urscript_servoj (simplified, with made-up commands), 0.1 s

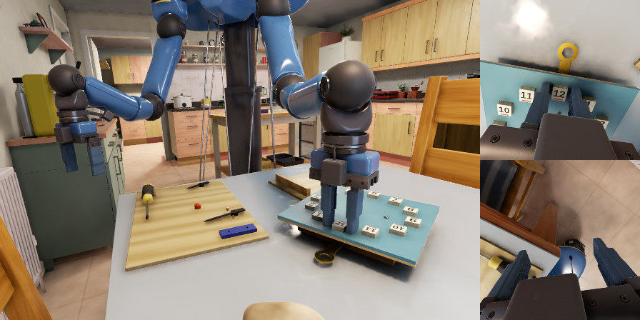R joints -8 28 83 0 -111 7, 590 -148 103, 0 0 -100, 0 -100 0, 94. L joints 29 35 62 0 -96 -48, 574 486 53, 1 0 -100, -32 -95 -1, 31. Torso joints 655. Base. Camera 1005 506 267, -88 -42 -24, -42 91 -5
right: servoj([-0.1316, 0.4944, 1.4429, -0.0012, -1.9365, 0.1296])
right: rq_move(0)
left: servoj([0.5025, 0.6187, 1.0738, 0.0044, -1.6814, -0.8319])
left: rq_move(172)
set_torso([0.655])
set_base([0.000, 0.000, 0.0000])

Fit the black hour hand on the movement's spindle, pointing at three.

left: servoj([0.5012, 0.6195, 1.0902, 0.0045, -1.6975, -0.8306])
set_base([0.000, 0.000, 0.0002])
